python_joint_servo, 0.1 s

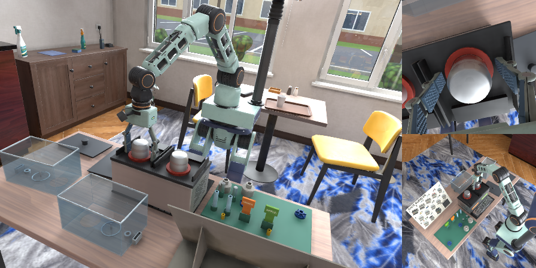R joints 9 41 -11 88 9 51 -23, 562 -161 178, 0 0 -100, -1 -100 0, 99. Torso joints 348. Base. Camera 1285 311 691, -85 -29 -44, -37 92 11
arm.servo_j([0.155, 0.724, -0.198, 1.539, 0.163, 0.892, -0.397])
arm.gripper.move(0.099)
torso.move(0.348)
base.move(0.000, 0.000, 0.000)

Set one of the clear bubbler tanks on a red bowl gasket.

arm.servo_j([0.153, 0.704, -0.201, 1.533, 0.158, 0.918, -0.394])
